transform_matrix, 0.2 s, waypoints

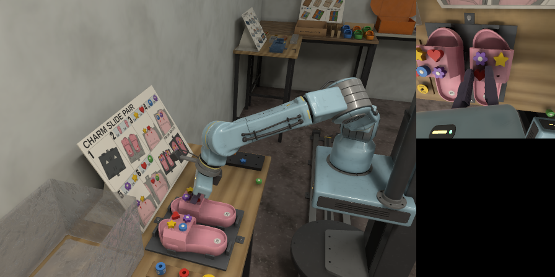R 517 491 87, 35 10 -93, 25 -97 -1, 21. Base. Camera 272 1150 673, 26 -82 -50, -95 -30 0
matrix: 0.902 0.254 0.349 0.517 0.232 -0.967 0.103 0.491 0.363 -0.012 -0.932 0.087; gripper: 0.021
base: 0.000 0.000 0.000

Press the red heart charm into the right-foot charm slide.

matrix: 0.904 0.254 0.343 0.517 0.230 -0.967 0.109 0.491 0.360 -0.020 -0.933 0.087; gripper: 0.031
